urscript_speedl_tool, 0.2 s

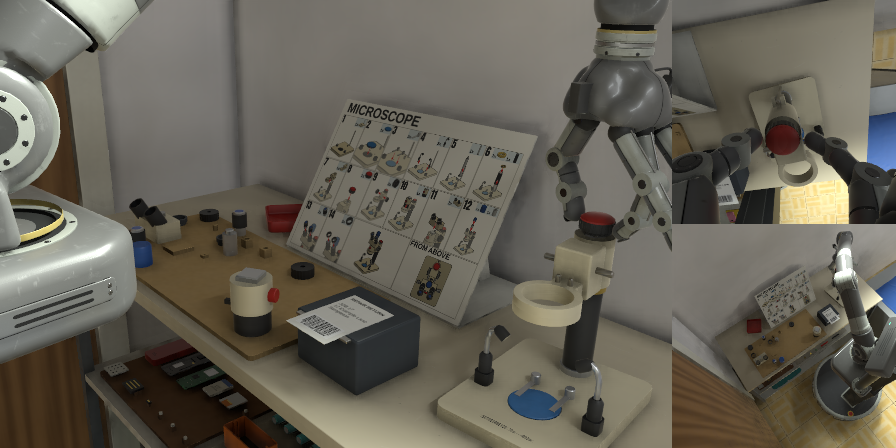R 305 247 738, 0 100 0, 47 0 -88, 47, tips 0 -37 176, 30 124 157, 0 34 178, -30 124 157. Base. Camera 473, 0 34 94, 100 -1 0

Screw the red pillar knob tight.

speedl(in_tool([0.004, -0.001, -0.001, -0.01, -0.01, -2.07]), a=5)
rq_move(176)
set_thumb([0.000, 0.000, 0.000])
set_index([0.000, 0.000, 0.000])
set_middle([0.000, 0.000, 0.000])
set_ring([0.000, 0.000, 0.000])
set_base([0.000, 0.000, 0.00])
